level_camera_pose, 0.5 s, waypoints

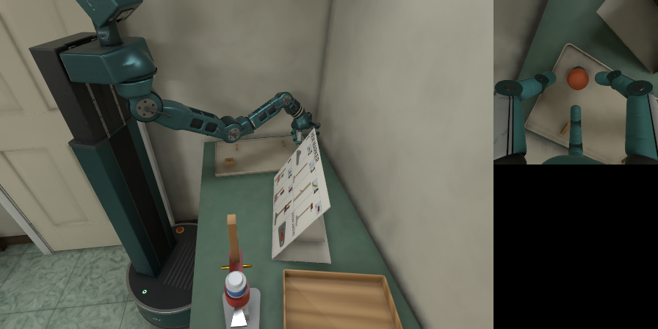R 237 691 1039, 14 98 -11, -99 13 -10, 65, tips 0 -41 152, 35 20 152, -35 20 152. Base. Camera 1517, -2 61 79, 100 4 0
R559673510514598489401513490065t500500500i500500500m500500500 B500500500

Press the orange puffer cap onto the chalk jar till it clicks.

R559677509513598488401512490065
